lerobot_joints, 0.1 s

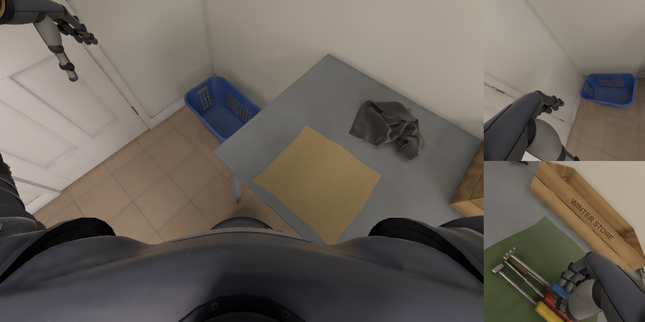R joints -47 13 105 78 75 -82 -61, -136 -672 44, 0 0 -100, 79 -61 0, 14, tips 15 31 124, 21 61 126, 4 60 125, -13 58 122, -28 56 110. L joints 41 53 -4 118 56 -107 26, 495 358 308, 0 0 -100, -100 0 0, 96, tips 15 12 123, 21 -106 124, 4 -106 125, -13 -107 122, -28 -104 102. Torso joints 709. Base. Head 0 66. Camera 110 0 597, 41 0 -91, 0 -100 0
{"right_j1.pos": -46.8, "right_j2.pos": 13.2, "right_j3.pos": 104.5, "right_j4.pos": 77.6, "right_j5.pos": 75.0, "right_j6.pos": -82.5, "right_j7.pos": -61.1, "right_grip.pos": 15, "right_thumb_x.pos": 14.8, "right_thumb_y.pos": 30.9, "right_thumb_z.pos": 124.0, "right_index_x.pos": 21.2, "right_index_y.pos": 60.7, "right_index_z.pos": 125.6, "right_middle_x.pos": 3.7, "right_middle_y.pos": 59.7, "right_middle_z.pos": 125.5, "right_ring_x.pos": -12.9, "right_ring_y.pos": 58.5, "right_ring_z.pos": 121.8, "right_little_x.pos": -27.9, "right_little_y.pos": 55.7, "right_little_z.pos": 109.5, "left_j1.pos": 41.2, "left_j2.pos": 52.7, "left_j3.pos": -4.2, "left_j4.pos": 117.9, "left_j5.pos": 56.5, "left_j6.pos": -107.2, "left_j7.pos": 25.5, "left_grip.pos": 100, "left_thumb_x.pos": 15.0, "left_thumb_y.pos": 12.0, "left_thumb_z.pos": 123.1, "left_index_x.pos": 21.1, "left_index_y.pos": -105.7, "left_index_z.pos": 124.2, "left_middle_x.pos": 4.0, "left_middle_y.pos": -106.2, "left_middle_z.pos": 125.3, "left_ring_x.pos": -12.6, "left_ring_y.pos": -106.9, "left_ring_z.pos": 121.5, "left_little_x.pos": -28.2, "left_little_y.pos": -104.4, "left_little_z.pos": 102.2, "t1.pos": 709.3, "forward.pos": 0.0, "left.pos": 0.0, "turn_left.pos": 0.0, "pan.pos": 0.1, "tilt.pos": 65.9}

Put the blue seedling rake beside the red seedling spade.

{"right_j1.pos": -46.8, "right_j2.pos": 13.2, "right_j3.pos": 104.5, "right_j4.pos": 77.7, "right_j5.pos": 75.0, "right_j6.pos": -82.5, "right_j7.pos": -61.1, "right_grip.pos": 17, "right_thumb_x.pos": 14.8, "right_thumb_y.pos": 29.9, "right_thumb_z.pos": 123.5, "right_index_x.pos": 21.2, "right_index_y.pos": 62.2, "right_index_z.pos": 125.6, "right_middle_x.pos": 3.7, "right_middle_y.pos": 61.6, "right_middle_z.pos": 125.5, "right_ring_x.pos": -12.9, "right_ring_y.pos": 60.9, "right_ring_z.pos": 121.8, "right_little_x.pos": -27.9, "right_little_y.pos": 58.2, "right_little_z.pos": 109.5, "left_j1.pos": 41.2, "left_j2.pos": 52.7, "left_j3.pos": -4.2, "left_j4.pos": 117.9, "left_j5.pos": 56.5, "left_j6.pos": -107.2, "left_j7.pos": 25.5, "left_grip.pos": 100, "left_thumb_x.pos": 15.0, "left_thumb_y.pos": 12.0, "left_thumb_z.pos": 123.1, "left_index_x.pos": 21.1, "left_index_y.pos": -105.7, "left_index_z.pos": 124.2, "left_middle_x.pos": 4.0, "left_middle_y.pos": -106.2, "left_middle_z.pos": 125.3, "left_ring_x.pos": -12.6, "left_ring_y.pos": -106.9, "left_ring_z.pos": 121.5, "left_little_x.pos": -28.2, "left_little_y.pos": -104.4, "left_little_z.pos": 102.2, "t1.pos": 709.3, "forward.pos": 0.0, "left.pos": -0.1, "turn_left.pos": 0.0, "pan.pos": 0.0, "tilt.pos": 65.9}
